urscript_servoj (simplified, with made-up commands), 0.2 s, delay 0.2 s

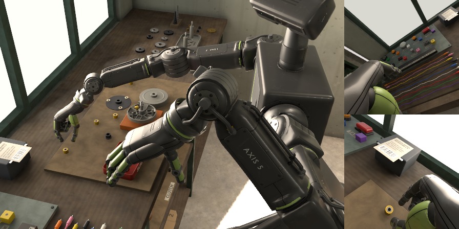R joints 77 9 -95 26 106 -37 5, 718 -88 63, -5 31 -95, 99 16 0, 13, tips 15 27 124, 15 67 126, 6 43 74, -10 40 66, -21 39 59. L joints 33 100 16 106 103 -98 19, 327 440 457, 0 0 -100, -100 0 0, 96, tips 15 12 123, 21 -106 124, 4 -106 125, -13 -107 122, -28 -104 102. Torso joints 399. Base. Camera 227 951 976, 9 -80 -59, -99 -12 1
right: servoj([1.3503, 0.1488, -1.6560, 0.4456, 1.8576, -0.6451, 0.0864])
right: rq_move(220)
right: set_thumb([0.015, 0.027, 0.124])
right: set_index([0.015, 0.067, 0.126])
right: set_middle([0.006, 0.043, 0.074])
right: set_ring([-0.010, 0.040, 0.066])
right: set_little([-0.021, 0.039, 0.059])
left: servoj([0.5692, 1.7530, 0.2738, 1.8578, 1.8020, -1.7028, 0.3336])
left: rq_move(0)
left: set_thumb([0.015, 0.012, 0.123])
left: set_index([0.021, -0.106, 0.124])
left: set_middle([0.004, -0.106, 0.125])
left: set_ring([-0.013, -0.107, 0.122])
left: set_little([-0.028, -0.104, 0.102])
set_torso([0.399])
set_base([0.000, 0.000, 0.0000])

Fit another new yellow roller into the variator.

right: servoj([1.3737, 0.1898, -1.8356, 0.5781, 1.8298, -0.4970, 0.4942])
right: rq_move(219)
right: set_index([0.015, 0.067, 0.125])
right: set_middle([0.006, 0.044, 0.074])
right: set_ring([-0.010, 0.041, 0.065])
left: servoj([0.5713, 1.7497, 0.2720, 1.8575, 1.7993, -1.7044, 0.3327])
set_base([0.000, 0.000, -0.0001])
